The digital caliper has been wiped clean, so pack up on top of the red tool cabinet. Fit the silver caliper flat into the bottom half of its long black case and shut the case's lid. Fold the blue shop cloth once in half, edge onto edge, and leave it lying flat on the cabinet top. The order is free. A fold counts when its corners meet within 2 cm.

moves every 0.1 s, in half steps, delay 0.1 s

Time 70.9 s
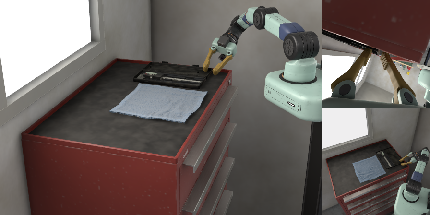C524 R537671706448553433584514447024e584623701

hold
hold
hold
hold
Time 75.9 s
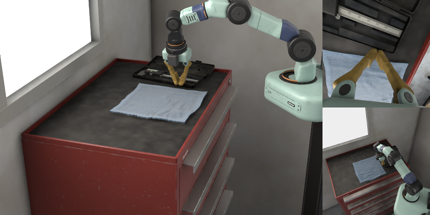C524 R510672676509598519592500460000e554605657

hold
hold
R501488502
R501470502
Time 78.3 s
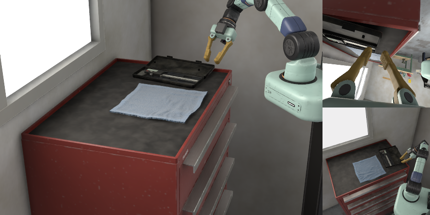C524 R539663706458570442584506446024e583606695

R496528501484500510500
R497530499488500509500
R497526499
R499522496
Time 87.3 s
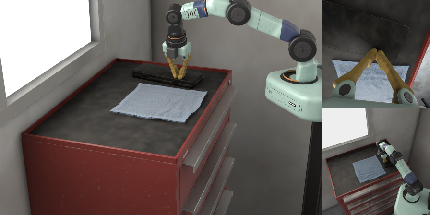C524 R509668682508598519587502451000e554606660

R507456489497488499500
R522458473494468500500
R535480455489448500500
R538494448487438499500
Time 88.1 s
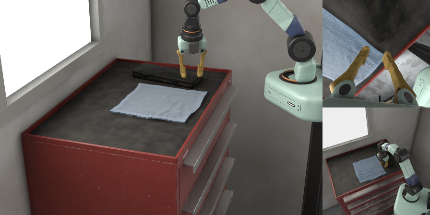C524 R520661667500600507599499513036e567588655

R532514459489452498500
R518524474490470497500
R507530491495488498500
R500522500
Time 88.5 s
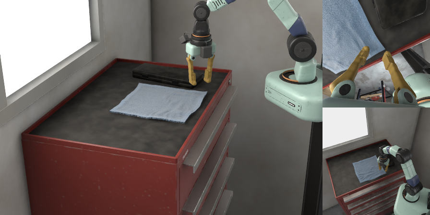C524 R526665660500600500591500541036e572585654

hold
hold
hold
R501514502
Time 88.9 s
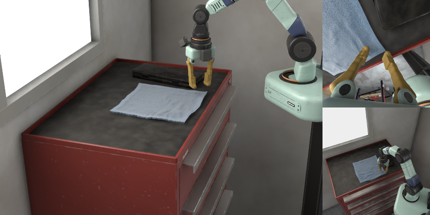C524 R526667660500600500591500541036e571585654

R501528502
R500530500
R500528500
R500522500
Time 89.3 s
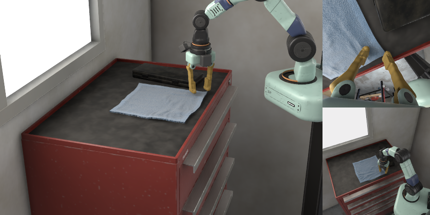C524 R526672660500600500591500541036e569587654

R500514500500502500492
R500508500
R500508500500500500490
hold
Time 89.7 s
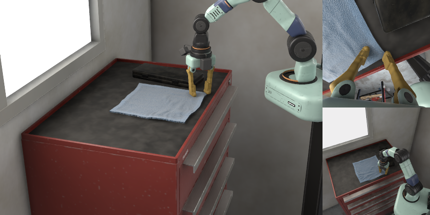C524 R526674660500600500591500541036e568587654

R500510500
R500510500500500500490
R500510500500500500490
R500510500501500497490
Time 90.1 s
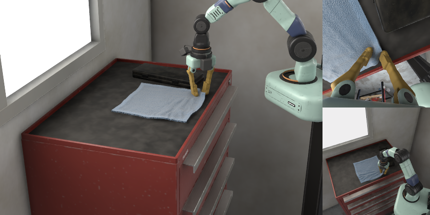C524 R526674660499600500591501541016e568587654

R500510500501500497492
R500508500499500498495
R501506502
hold
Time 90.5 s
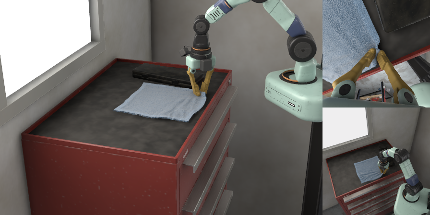C524 R526675660500600500591501541005e568588654

R501504502
hold
R500504500502500499490
R500504500
hold
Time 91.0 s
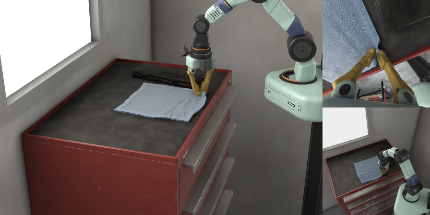C524 R526675660500600500591500541004e568588654

R498502501
R493492498499496498500
R483480495499494498500
R474470493500490500500
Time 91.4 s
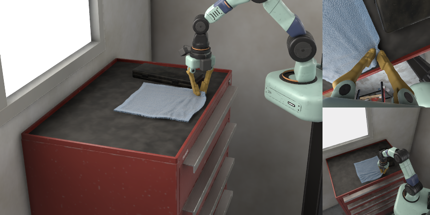C524 R525673659500600500591500543004e568588654

R468464488500486500500
R461466480500482500500
R454474472498478501500
R446484464499476503500
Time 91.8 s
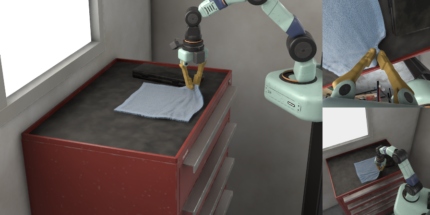C524 R517666656501600500585499552004e564591652

R443490461499474503500
R444496457500470504500
R446502456500468506500
R451504458500468511500
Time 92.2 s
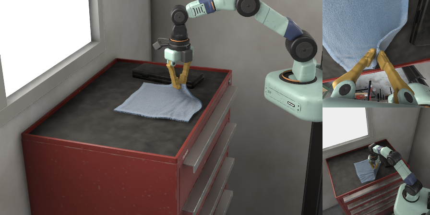C524 R506664648499600500573500569004e556601648

R458504460500468513500
R463502463499468515500
R467502467500468517500
R472500470501466515500
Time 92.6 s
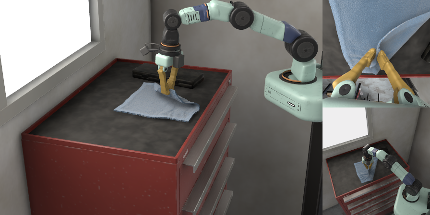C524 R497665639490600500554506584004e553605644

R479496467500466513500
R489492464502464510500
R499486462502460506500
R511482462504458500500
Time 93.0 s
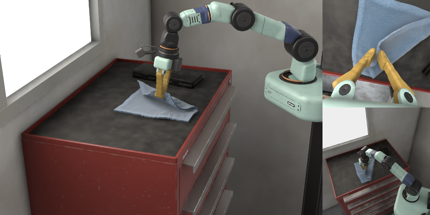C524 R493665633483599498534508594004e554605642

R524478461505456496500
R533482467505458492500
R538490471506460487500
R543498478507462485500
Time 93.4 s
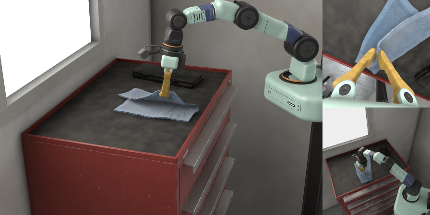C524 R499660624487599497499503600004e556603638

R545506483506464483500
R540518487505468485500
R531526493503472490500
R523532494502476495500
